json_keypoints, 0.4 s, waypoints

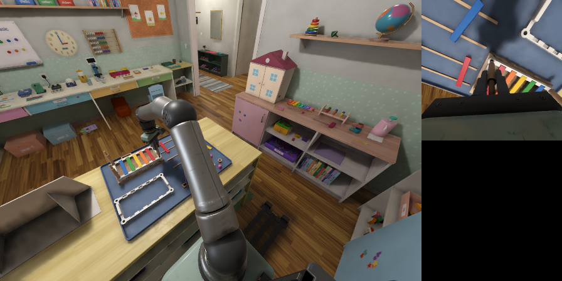R 661 -72 140, 0 0 -100, -50 87 0, 16. Base. Camera -5 94 732, 55 -50 -67, -67 -74 0
{"arm": {"points": [661.5, -72.5, 259.7, 670.3, -88.2, 139.6, 652.2, -56.7, 139.7]}, "base": [0.0, 0.0, 0.000]}

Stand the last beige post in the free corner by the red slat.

{"arm": {"points": [660.6, -71.9, 256.8, 665.5, -80.6, 136.8, 655.4, -63.1, 136.8]}, "base": [0.0, 0.1, 0.000]}
